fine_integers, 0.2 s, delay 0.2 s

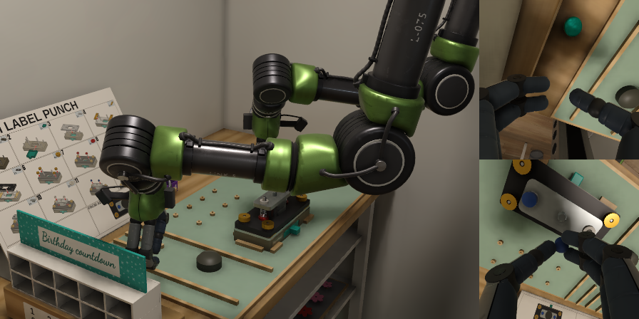R 439 -2 137, 1 0 -100, -57 82 -1, 7, tips 0 -12 145, 12 11 147, -12 12 147. L 448 360 108, 0 0 -100, 34 -94 0, 20, tips 0 19 129, 12 -18 131, -12 -18 131. Base. Camera -110 1019 630, 48 -80 -37, -85 -52 2
43863,-159,13740,-9385,29894,-117,677,0,-1212,14535,1151,1130,14659,-1152,1220,14685,44841,36045,10800,30915,5466,-83,2015,0,1929,12949,1152,-1776,13057,-1152,-1817,13069,0,0,0

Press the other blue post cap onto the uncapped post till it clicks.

41585,3196,14553,-9402,29955,-28,0,0,-495,14279,1151,780,14512,-1152,506,14429,44851,36043,10801,30914,5466,-78,2013,0,1928,12907,1151,-1747,13049,-1151,-1806,13076,-9,-5,-1
